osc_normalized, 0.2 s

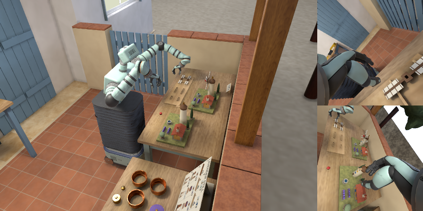R 472 -232 402, 0 0 -100, 71 71 0, 23, tips 12 21 105, 20 57 105, 6 57 105. L 426 482 107, 0 -1 -100, 100 -4 0, 37, tips 13 -15 104, 20 -64 105, 6 -64 106. Base. Camera 978 -1460 1231, -30 74 -60, 94 34 -4

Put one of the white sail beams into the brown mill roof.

[0.002, 0.002, -0.001, 0.000, 0.000, 0.000, 0.43, 0.000, 0.000, 0.000, 0.000, 0.000, 0.000, 0.000, 0.000, 0.000, 0.125, 0.160, -0.120, -0.003, 0.007, 0.001, 0.06, 0.000, 0.000, 0.000, 0.000, 0.000, 0.000, 0.000, 0.000, 0.000, 0.000, 0.000, 0.000]
